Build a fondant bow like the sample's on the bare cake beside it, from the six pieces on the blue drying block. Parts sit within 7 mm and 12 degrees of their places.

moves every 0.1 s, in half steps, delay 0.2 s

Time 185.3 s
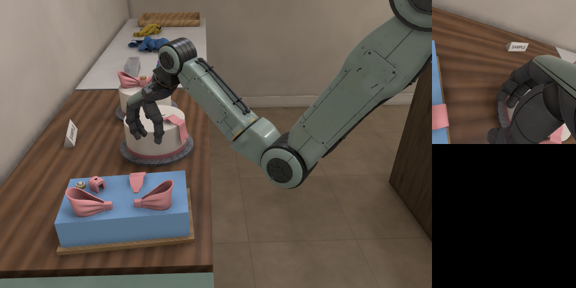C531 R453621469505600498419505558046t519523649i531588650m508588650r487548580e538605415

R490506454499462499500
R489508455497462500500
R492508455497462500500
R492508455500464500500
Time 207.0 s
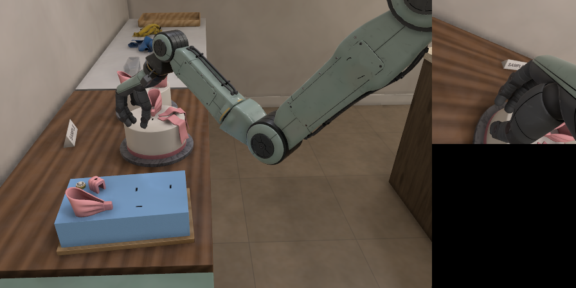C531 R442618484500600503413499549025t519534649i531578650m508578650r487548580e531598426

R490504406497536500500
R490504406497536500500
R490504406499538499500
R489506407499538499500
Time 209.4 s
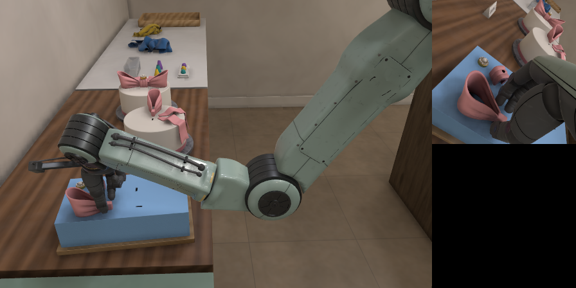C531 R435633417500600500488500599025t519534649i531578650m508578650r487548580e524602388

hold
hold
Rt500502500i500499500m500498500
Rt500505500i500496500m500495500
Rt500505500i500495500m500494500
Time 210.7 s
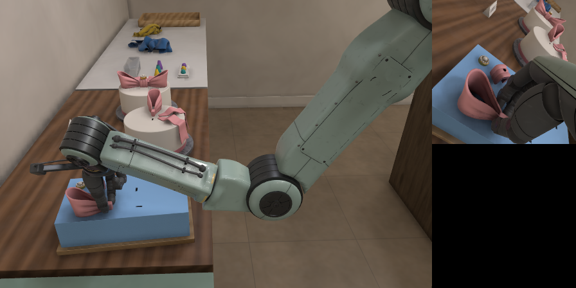C531 R435634417500600500488500599011t520540649i531571650m508568650r487548580e525603388

R500486500r500500497
R500472500m499495498r500500497
R500466506500498500500r500500497
R501466514500494500500r500501497
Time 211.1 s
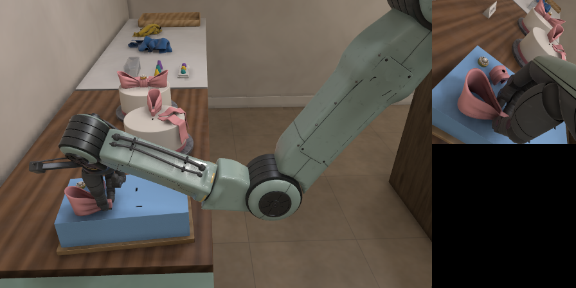C531 R435632417500600500488500599009t520542648i530571650m508569650r487549575e525602388

R504470535500486500500m500495498r500501497
R508474560500476500500
R510480579500468500500r500501497
R511484587500464500500
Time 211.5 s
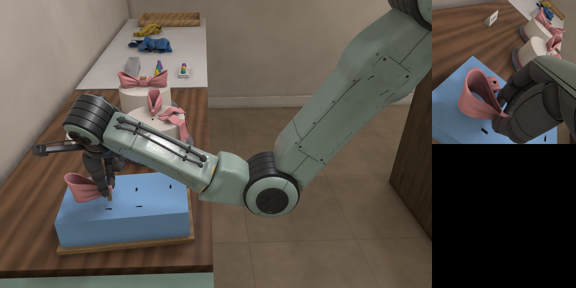C531 R435625422500600500479500598009t520542648i530572650m508568650r487549571e524602389

R511486587500464500500
R509488586501464501500r499502499
R511490587501464501500
R511490587500464500500
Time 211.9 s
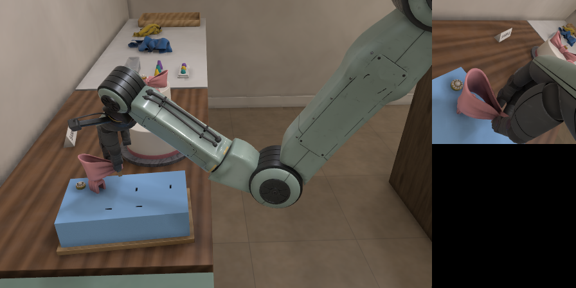C531 R438622442501600500453501588009t520542648i530572650m508568650r487550568e529604398

R511492590499464501500
R511492590500464503500
R511492587501464501500
R509494586501464501500
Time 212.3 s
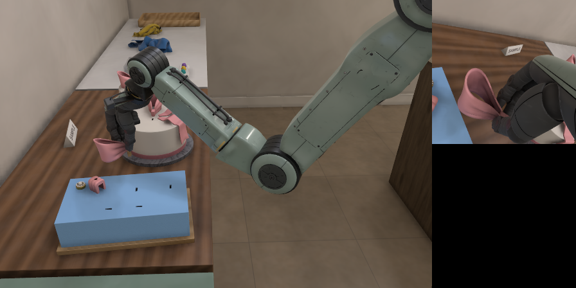C531 R440620464500600499428501569009t520542648i530572650m508568650r486552568e532603412

R511496587500464500500
R510496589500464500500
R510496589500464500500
R511498587500464500500
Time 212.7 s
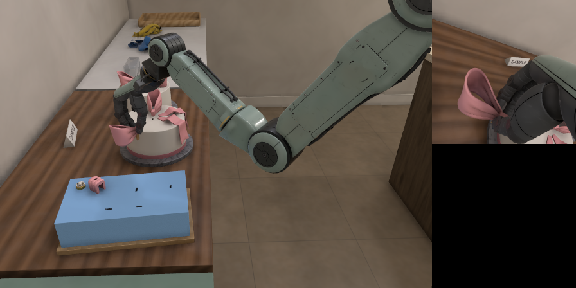C531 R442619481501600500413501549009t520542648i530572650m508568650r486552568e532600422

R511498587500464503500
R511500587500464503500
R511502582501468501500
R509504572500470500500
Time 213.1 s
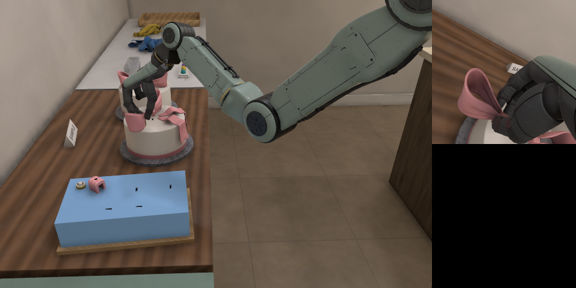C531 R445618501501600500403501523009t520542648i530572650m508568650r486552568e530591437

R508508560500474500500
R507512546501480501500
R505514531501488501500
hold
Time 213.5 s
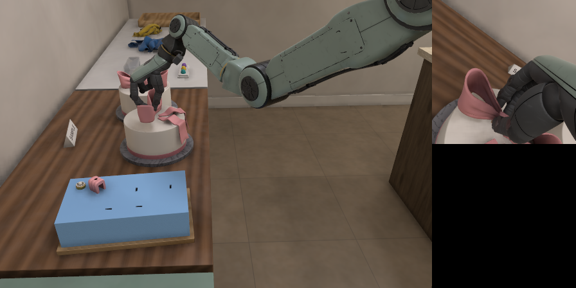C531 R447620516501600499400501501009t520542648i530572650m508568650r486552568e528577452

R500500503t500509498i500495499
hold
hold
R500502500496500502500
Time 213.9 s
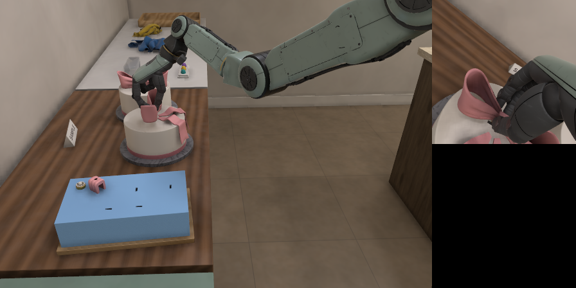C531 R447621519500600500400500497009t519542649i531571650m508569650r486552568e527573456

R499506501495502503500
R500508503496502502500
R501508499
R501508499
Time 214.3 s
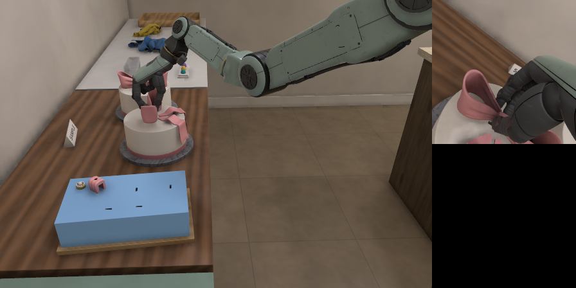C531 R447622519499600497400499498009t519541649i531571650m508569650r486552568e528572457

R500510500
hold
hold
hold
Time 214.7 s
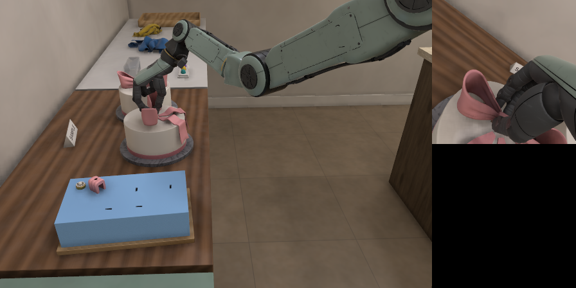C531 R447624519499600497400499498009t519541649i531571650m508569650r486552568e528572457

hold
R500508500
R500518500
R501520499
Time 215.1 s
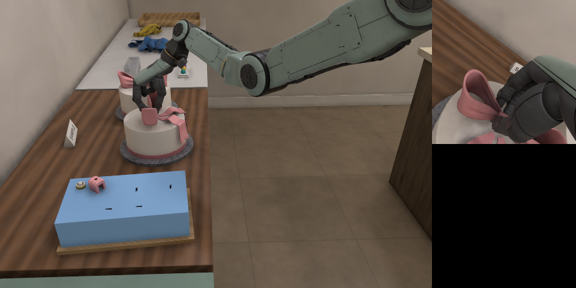C531 R447624519499600497400499498009t519541649i531571650m508569650r486552568e528572457

R500514500
R500506500
hold
hold
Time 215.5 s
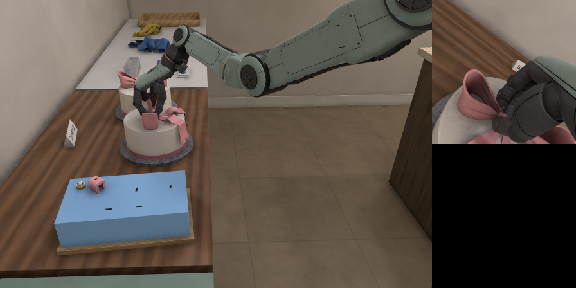C531 R447628519499600497400499498009t519541649i531571650m508569650r486552568e528572457

hold
R500502500t500505499i500498499m500498499
Rt499500500i500499500m500499500
Rt500499500i500501500m500501500
hold
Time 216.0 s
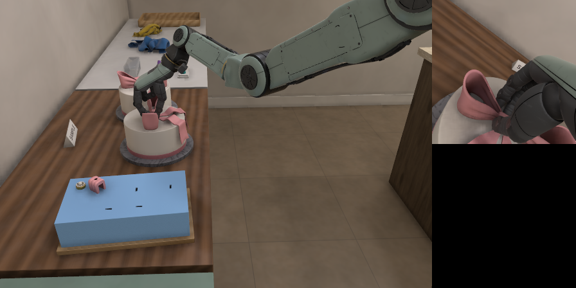C531 R447628519499600497400499498010t519541649i531571650m508569650r486552568e528572457

R500498500t500499500i500501500m500501500
R500494500i500502500m500501500
R500484500t500495500i500505500m500505500r500500501
R499474499t500492500i500508500m500509500r500498505
R498458493500498500500t500490500i500510500m500512500r500499506
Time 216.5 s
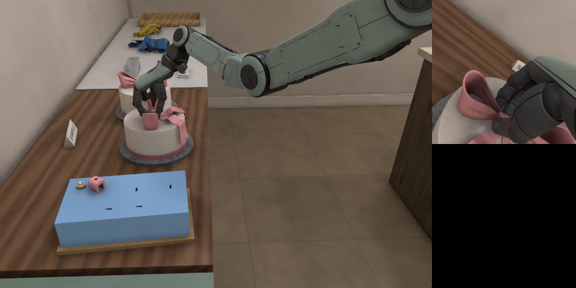C531 R447628519499600497400499498014t519539649i531573650m508571650r486552568e528572457

R496444480500494500500t500491500i500509500m500511500r500499506
R487444454500486500500r501499506
R480452426500476500500r501498505
R473466407500470500500t501499500
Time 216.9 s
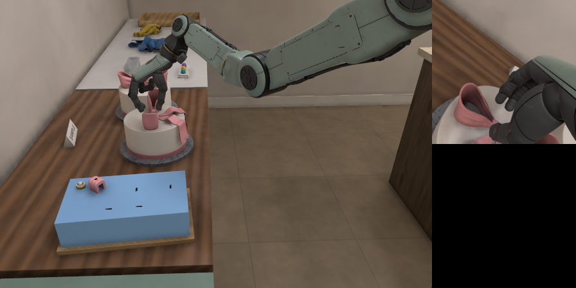C531 R446617516499600497400499495038t519528649i531585650m508585650r486550575e527573455

R471480397500468497500r500499502
R471494394500466497500
R471502394500464500500
R472508393500464500500
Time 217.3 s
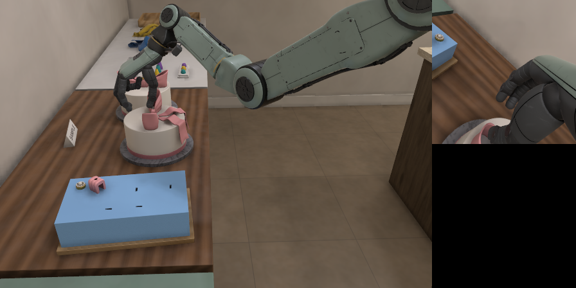C531 R441611498500600498403499475041t519526649i531586650m508586650r487549579e524577449

R472510393499466499500
R471516394499466499500
R470518396500466500500
R472522395499466501500
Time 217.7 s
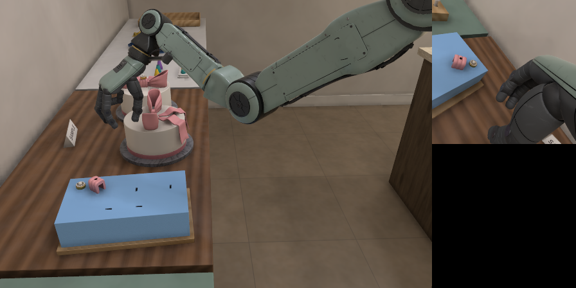C531 R435612475500600499413500450041t520526649i531586650m508586650r487548580e519581440

R474524400499468501500
R474528402500468500500
R476532409500470500500
R483532432500478500500
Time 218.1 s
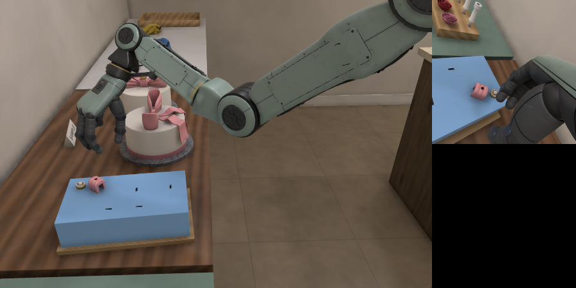C531 R429617451500600500429500430041t520526649i531586650m508586650r487548580e515584430

R489528458500488500500
R495516482499494501500
R501506496
hold
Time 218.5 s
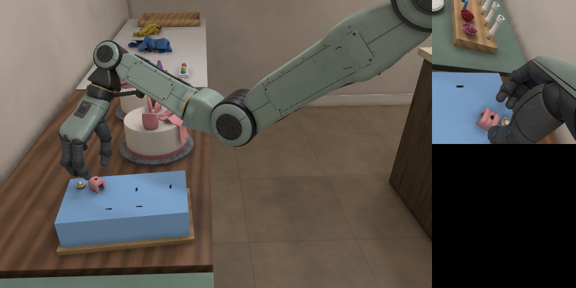C531 R424624435500600501443501418041t520526649i531586650m508586650r487548580e511584423

hold
R499512499
R497524500
R500530500
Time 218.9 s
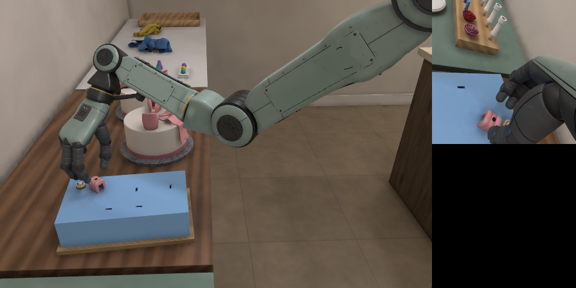C531 R424624435500600500443500418041t520526649i531586650m508586650r487548580e512585423

R501530501
R501524501
R500516500
R500508500
